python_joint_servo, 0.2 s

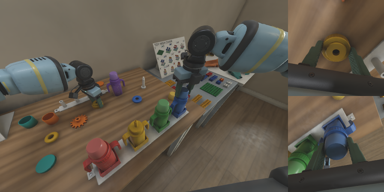R joints 135 44 -94 102 102 -95 48, 507 -223 1004, 2 -2 -100, 17 -98 2, 46. L joints 129 30 -112 75 103 -76 2, 612 213 880, 1 0 -100, 64 76 1, 57. Torso joints 379. Base. Head -7 43. Camera 205 -10 1287, 73 -9 -68, -12 -99 0
right.servo_j([2.363, 0.773, -1.649, 1.785, 1.774, -1.654, 0.835])
right.gripper.move(0.046)
left.servo_j([2.258, 0.516, -1.958, 1.310, 1.799, -1.325, 0.036])
left.gripper.move(0.057)
torso.move(0.379)
base.move(0.000, 0.000, 0.000)
head.move(-0.122, 0.752)

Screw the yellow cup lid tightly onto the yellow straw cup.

right.servo_j([2.336, 0.774, -1.662, 1.788, 1.757, -1.632, 0.825])
right.gripper.move(0.036)
left.servo_j([2.256, 0.510, -1.957, 1.298, 1.802, -1.328, 0.030])
left.gripper.move(0.054)
head.move(-0.122, 0.753)
